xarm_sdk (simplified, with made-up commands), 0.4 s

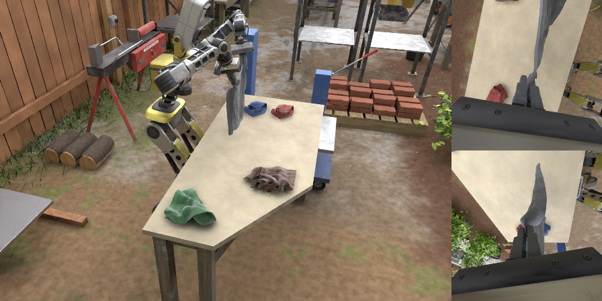R 383 -178 1104, 24 34 -91, -97 2 -25, 5. L 377 32 1099, 26 -33 -91, -97 -6 -25, 3. Base. Camera 831 -1738 1803, -25 79 -56, 95 30 1
right.set_servo_cartesian([382.6, -178.2, 1103.9, -164.5, 19.7, -85.8])
right.set_gripper_position(41)
left.set_servo_cartesian([376.5, 31.5, 1098.7, -164.5, -19.7, -91.5])
left.set_gripper_position(23)
base.move(0.0, 0.0, 0.0)

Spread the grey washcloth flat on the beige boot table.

right.set_servo_cartesian([382.7, -178.5, 1104.1, -164.6, 19.8, -85.9])
right.set_gripper_position(37)
left.set_servo_cartesian([376.4, 31.4, 1098.8, -164.3, -19.8, -91.5])
left.set_gripper_position(27)
